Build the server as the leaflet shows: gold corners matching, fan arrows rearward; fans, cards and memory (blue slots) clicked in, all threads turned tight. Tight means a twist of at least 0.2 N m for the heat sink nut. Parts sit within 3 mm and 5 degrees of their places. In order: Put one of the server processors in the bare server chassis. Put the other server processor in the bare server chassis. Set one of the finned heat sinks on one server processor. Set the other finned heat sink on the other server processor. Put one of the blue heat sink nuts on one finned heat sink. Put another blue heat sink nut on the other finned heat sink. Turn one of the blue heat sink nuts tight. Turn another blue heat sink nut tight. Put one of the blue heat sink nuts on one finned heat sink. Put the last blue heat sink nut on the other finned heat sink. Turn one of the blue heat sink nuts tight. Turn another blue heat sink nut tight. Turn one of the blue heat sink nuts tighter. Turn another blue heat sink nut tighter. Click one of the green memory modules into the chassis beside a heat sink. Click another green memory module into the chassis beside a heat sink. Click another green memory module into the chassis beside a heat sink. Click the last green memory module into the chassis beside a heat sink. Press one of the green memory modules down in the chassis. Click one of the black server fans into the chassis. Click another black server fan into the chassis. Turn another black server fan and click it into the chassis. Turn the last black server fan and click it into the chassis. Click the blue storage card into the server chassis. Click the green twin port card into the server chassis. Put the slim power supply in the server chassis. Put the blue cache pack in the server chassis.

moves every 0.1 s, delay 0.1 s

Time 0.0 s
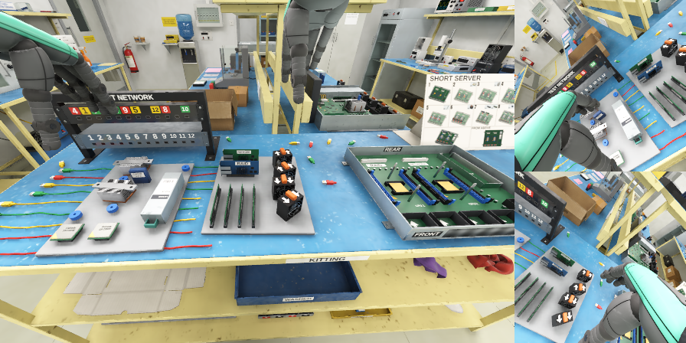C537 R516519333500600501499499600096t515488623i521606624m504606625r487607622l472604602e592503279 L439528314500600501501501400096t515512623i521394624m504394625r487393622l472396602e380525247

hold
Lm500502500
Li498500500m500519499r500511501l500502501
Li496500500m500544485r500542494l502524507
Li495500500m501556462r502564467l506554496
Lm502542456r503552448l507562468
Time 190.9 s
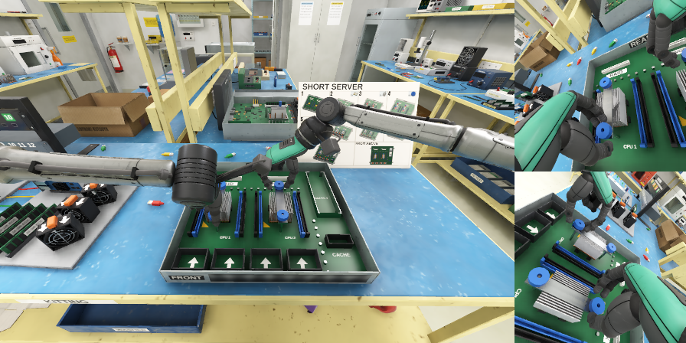C537 R516586348501600501400501499031t515524624i524569625m507570625r490540564l479539559e594534287 L477586321503600501551499414030t515476625i523430626m506430626r490459563l478460557e406525281

R501501500500442500500 L500500500498442501500l500500502e551462514
R501501501500446499500 L499499500498445501500r500501501e547461506
R501500502500456499500 L499499500499455501500r500501501e538469501
R500500501500475499500 L500499500500475500500l500501500
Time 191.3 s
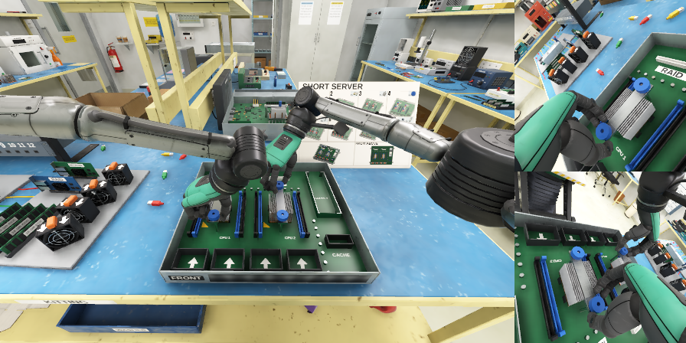C537 R517587348499600501432500427031t515524624i524569625m507570625r490540565l479539559e569537295 L477587320502600501598498478030t515476625i523431626m506430626r490459565l478460559e426513287

hold
R501499500
hold
hold
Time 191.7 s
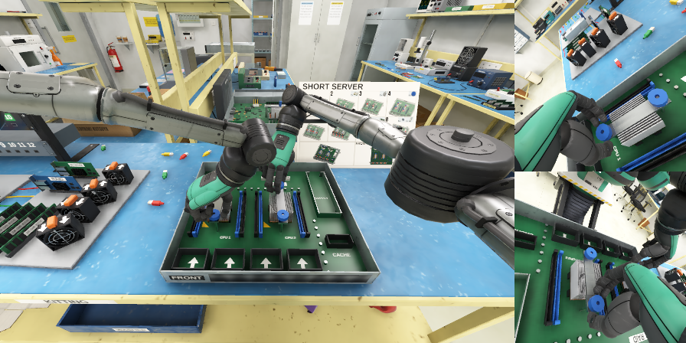C537 R517587348499600501449500414031t515524624i524569625m507570625r490540565l479539559e559537296 L477586321502600501600498500030t515476625i523431626m506430626r490460566l478461559e431509287

Rt500504500i500496500m500496500 Lt500495500i500506500m500505500
R501499500500502499500t500505500 L499500500500502500500t500494500i500507500
R500499499500513499500i500496500m500496500 L500500499500513500500i500507500m500506500e498494497
R500499498501527500500t500499500i500495500m500496500 L500499499500528500500t500498499i500502499m500501499
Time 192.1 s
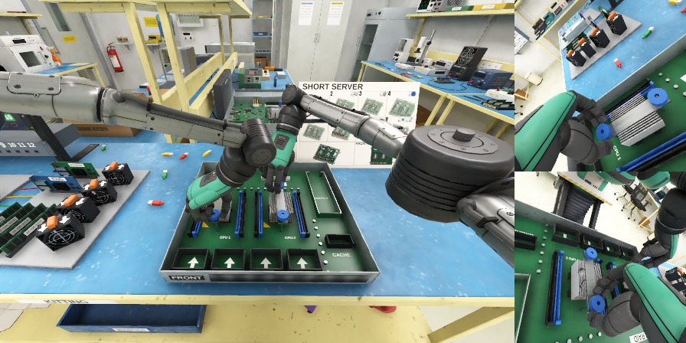C537 R517587348500600501448501414026t515527624i524567625m507567625r490540565l479539559e559536296 L477586321502600501600498499024t515473625i523435626m506434626r490460566l478461559e431509287

R500498498501543500500m500496500 L501499498500543500500t500493498i500504499m500502499
R499498498500554501500i500496500m500496500e568498483 L501499498501553500500t501486496i499508497m500505498r500500497l501499498e471490485
R498498499500560501500t500506499i500499499m499499499 L500499498501559500500t502480494i498512496m500508497l501499497
R499499500500560501500t501514497i499496498m499496498r500501498l500501498e555488475 L500499499501559500500t501482495r500500497e456496476
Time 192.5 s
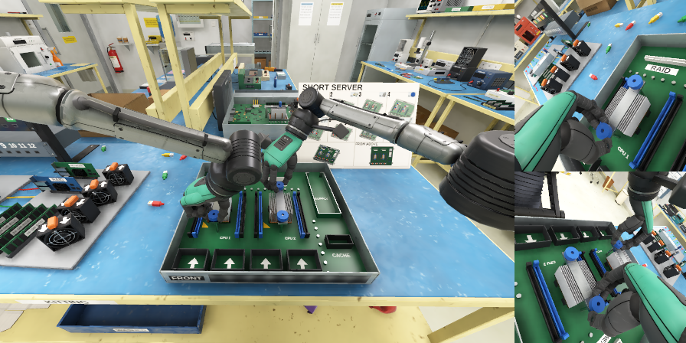C537 R517587348502600501411502454023t515526624i524563626m507564625r490540565l479539559e581537292 L477587321502600500585499447019t516470624i524436626m506436625r490460565l478461559e424505283

R499499500501556501500t502521494i499493497m499493497r500500497l500500497 L500498499501555500500i498513496m500509497r500500497l501500498
R499499500501551501500t502520494i499492498m500492497l501500497e528474481 L500498499501551500500r500500497l501500498e457506473
R499499501501547501500m500491497r500500497l501500497 L501498500501547499500l500500498e456517474
R499499501500543501500r500500497 L501498501501544499500m500509496r500500497l500500498
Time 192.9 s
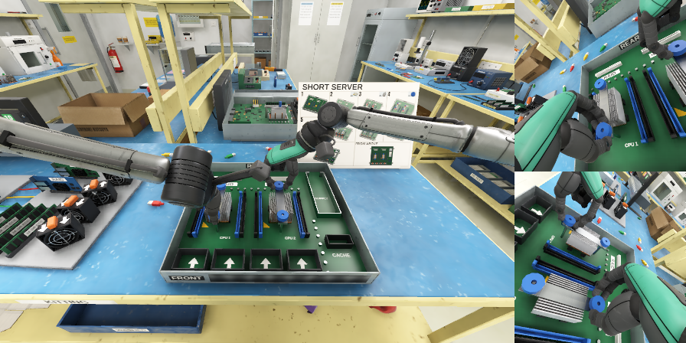C537 R517587348502600501405501531018t515529624i524561624m506563625r490540563l479539557e599529283 L477586320501600500522500402017t516469624i524436626m506437625r490460561l479460556e406505273

R500499501500541501500l500500498 L501497502501541499500
R501500501500540501500r500500497l500500498 L502497502501539499500t501483494r500499497l500499498
R501500501500540500500t503519494l500500498e494497503 L502497501501539499500
R501500501500540500500e493511508 L502497501502539499500
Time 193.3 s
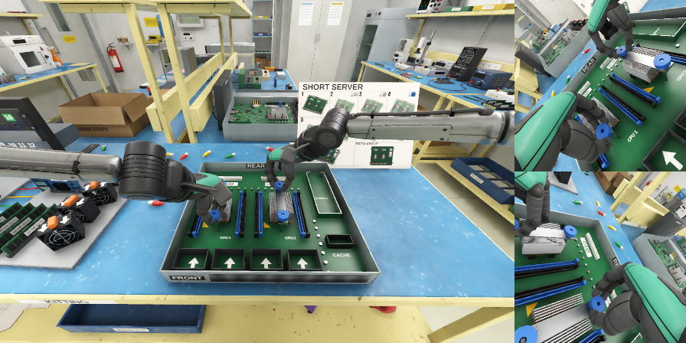C537 R517586349500600501438499579018t514529624i524560625m507563625r490540560l479539554e599518281 L478586321501600499463500407017t515470624i524437626m506438625r490460558l479460553e394512265

R502500501501540500500r500501498l500501498 L503497501502538499500t501481494r499499499l500499499e491512494
R502500500500539499500 L503497500502537499500e492526500
R501500500500538499500t503516496i498494498m499492497e486496508 L502497500501537499500e493534504
R501501499500540500500t502513496i498495498m499494497r499501499l500501499 L501499499501540500500t502479493i498508497m500506497r500499499l500499499e498539509
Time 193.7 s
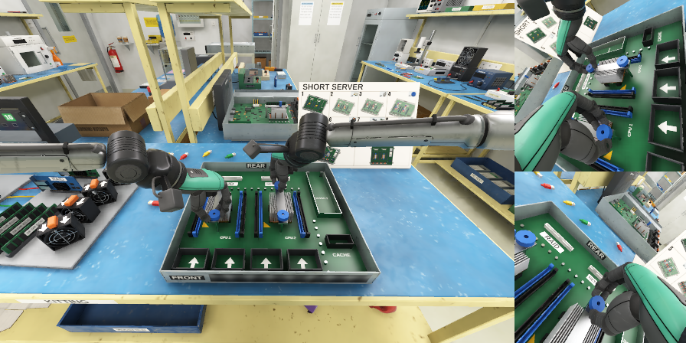C537 R517586349500600501489499599018t515529624i524561625m507563625r490541557l479540552e595519284 L478586321501600500420501440018t515472624i524439625m506439625r490459557l478459552e390518262

R502501499500546500500 L502499498501546501500e506536516
R502501499499552499500t501512497r500501499 L501500498500552500500
R502501500499556499500m500494498r500502499l500501500e449500516 L500501499500557500500
R501501501500555499500 L500501499500556500500
